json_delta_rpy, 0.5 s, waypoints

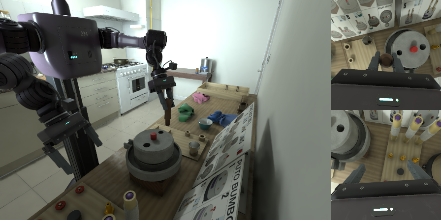R 505 -292 224, 49 13 -86, 26 -97 0, 110. L 608 41 284, 42 -13 -90, -32 -95 -1, 30. Base. Camera 887 -483 537, -45 79 -42, 87 49 1

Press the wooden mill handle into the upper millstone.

{"right": {"position": {"x": -0.2, "y": -0.4, "z": -0.3}}, "left": {"position": {"x": -15.2, "y": -41.0, "z": 13.1}, "rotation": {"roll": -0.3, "pitch": 0.5, "yaw": -2.4}, "grip": 0.00}, "base": {"forward": 0.0, "left": 0.1, "turn_left": 0.0}}
